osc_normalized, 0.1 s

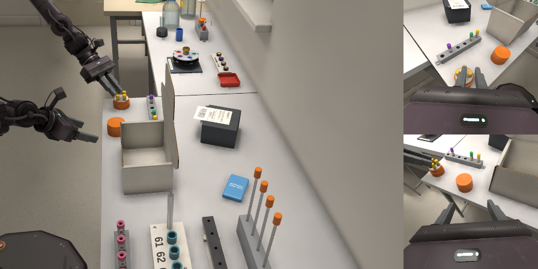R 314 94 62, 68 40 -62, 50 -86 0, 78. L 404 311 66, 59 -57 -58, -70 -71 -1, 19. Base. Camera 427 -865 776, 19 77 -60, 98 -19 7

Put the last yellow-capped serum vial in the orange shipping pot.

[0.000, 0.000, 0.000, 0.000, 0.000, 0.000, -0.42, 0.043, -0.056, 0.019, 0.001, 0.000, 0.054, 0.65, 0.000, 0.000, 0.000]
